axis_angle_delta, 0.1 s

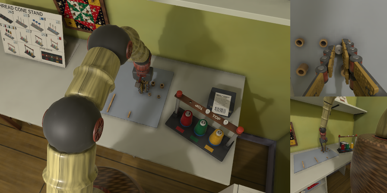R 627 -226 862, 0 0 -100, 35 94 1, 14. Base. Camera -16 -197 1931, 49 -2 -87, -13 -99 -4

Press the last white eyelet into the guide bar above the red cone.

position: 0.0 0.0 0.9; rotation: -0.78 -0.62 0.08 0.1; gripper: 0.0
base: 0.0 0.0 0.0
